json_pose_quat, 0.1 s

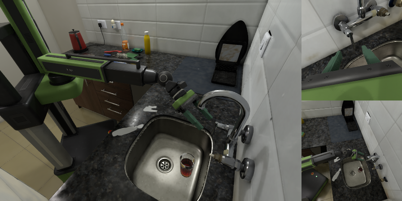R 708 -625 942, 40 -78 -48, -89 -45 -2, 64. Camera 393 -957 1408, 19 75 -63, 96 -29 -5
{"arm": {"position": [0.708, -0.625, 0.942], "rotation": [0.260, 0.730, -0.455, 0.439], "gripper": 0.064}}

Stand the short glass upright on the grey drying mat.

{"arm": {"position": [0.695, -0.563, 0.962], "rotation": [0.266, 0.730, -0.410, 0.478], "gripper": 0.080}}
